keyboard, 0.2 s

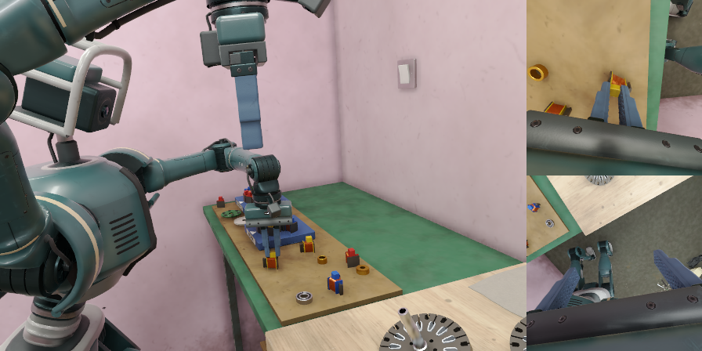R -19 55 469, 0 100 0, 3 0 -100, 110. L -17 408 918, 0 100 0, -100 0 6, 14. Base. Camera 465, -2 23 97, 100 10 0

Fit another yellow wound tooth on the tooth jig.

L> d2 r11 w6 e4 x14
